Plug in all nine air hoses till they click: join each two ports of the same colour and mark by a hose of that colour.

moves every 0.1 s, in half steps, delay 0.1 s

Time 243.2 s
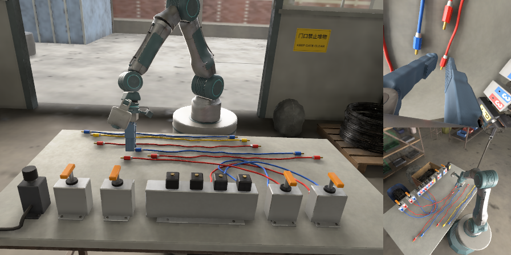C523 R447632492501596472505472404022e492504563

R502504499
R504516494500502500500
R503528488
R503534488500502500500
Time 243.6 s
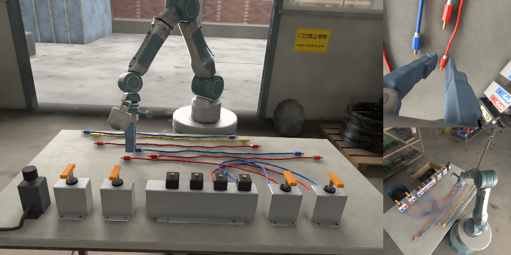C523 R448634491501596472504472404022e490506561

R501534488
R503530492
R502520495
R502508499
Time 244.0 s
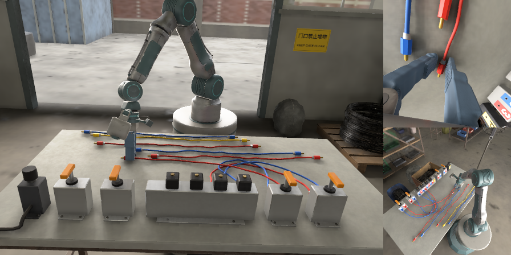C523 R448640489501596473504473404021e488509557

R502508499500500500496
hold
hold
hold
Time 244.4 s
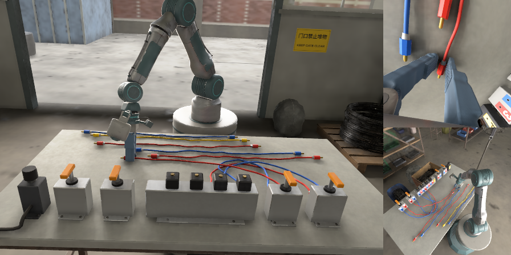C523 R448641489501597474504474404021e488509557

hold
R503506497496500500481
R503504497
hold
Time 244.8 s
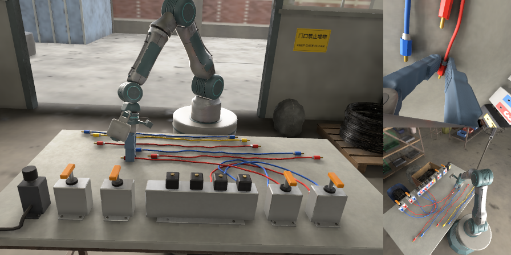C523 R448641489501596473504473404014e488509557

hold
hold
hold
hold
R504486498500494500500
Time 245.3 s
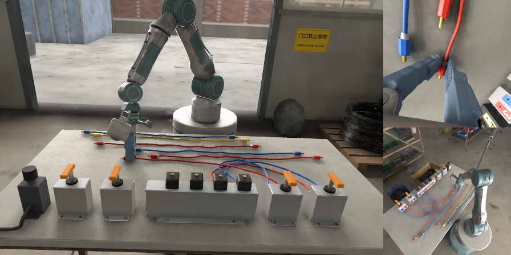C523 R448641489501596472504472404013e488509557

R506466499503490501500
R515436495503478501500
R531420490504470500500
R554434479504462500500
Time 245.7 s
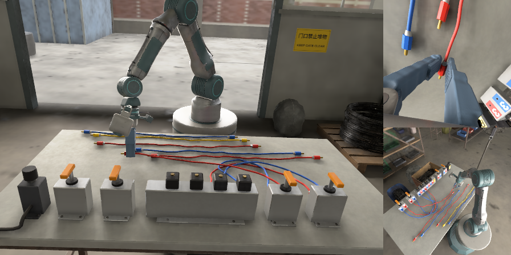C523 R450631487504597475517474405013e492506560

R574460470505462502500
R591484463505460502500
R596490460505460502500
R596494460504460500500
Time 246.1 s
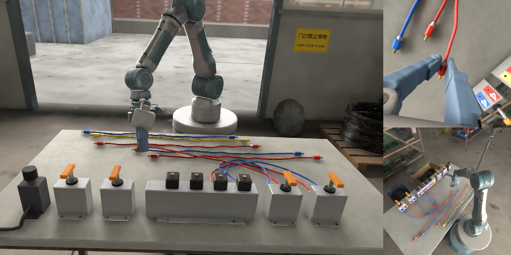C523 R467626480508598481542479412013e499504558

R595494458504460500500
R595494458504460500500
R598494459503462503500
R596492460503462503500
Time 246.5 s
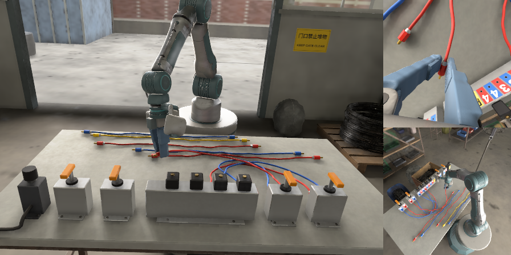C523 R486625472511599487565483426013e506505553

R596494460503462503500
R595494458503460503500
R595494458502460504500
R595494458502460504500
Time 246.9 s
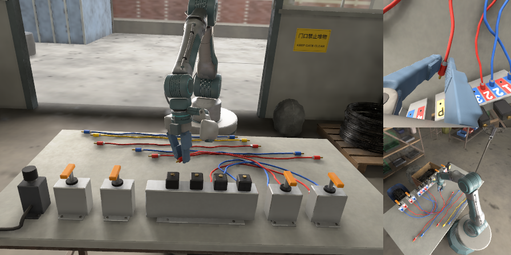C523 R505624464511599493584487447013e513508547

R595494458502462504500
R595494458502462504500
R594494459502462504500
R593496457502460504500
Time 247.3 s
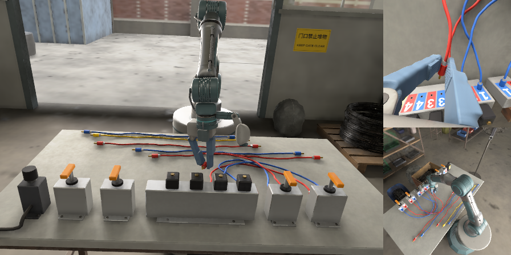C523 R524624455509600497595491471013e521512540

R588500457502462504500
R569516457500466504500
R547530459499472503500
R522538466499480503500
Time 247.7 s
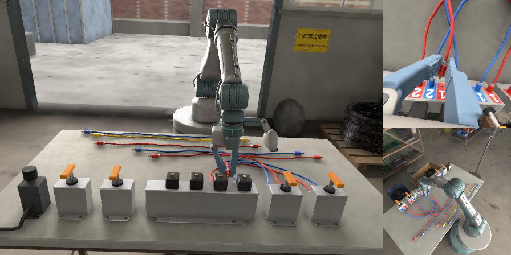C523 R538627446506600500600494495013e528519531

R508534474500488500500
R500520487498494501500
hold
hold
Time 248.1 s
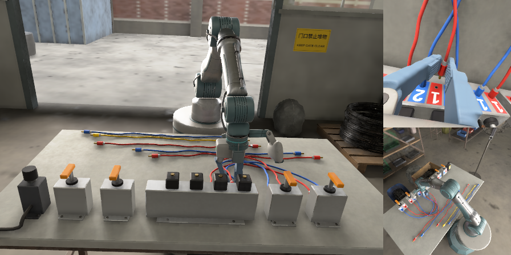C523 R540632442505600500600495501013e529523527

hold
hold
R498496490
R497496479
R498496472
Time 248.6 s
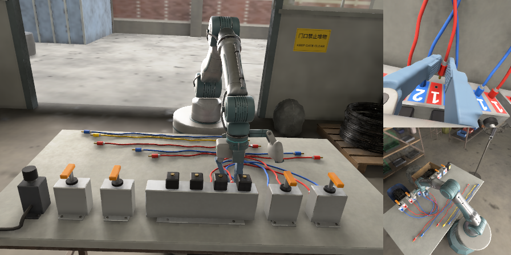C523 R540632441505600500600495501013e529524526

R499496474
R498496477
R499496478
R500496480497500499500
